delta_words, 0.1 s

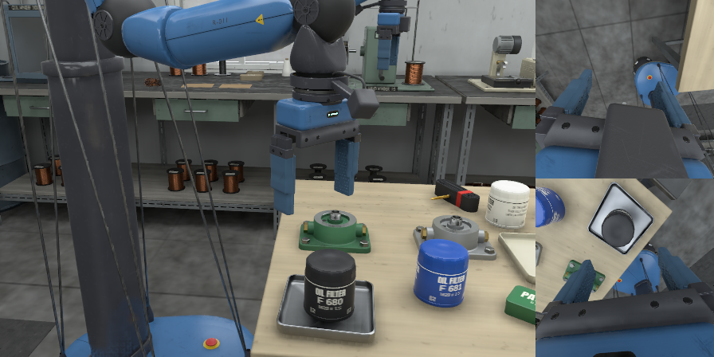R 61 229 576, 0 100 0, -80 0 -60, 94. L 310 143 1273, 0 100 0, -42 0 -91, 94. Base. Camera 398, 0 34 94, 100 0 0

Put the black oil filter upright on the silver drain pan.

done
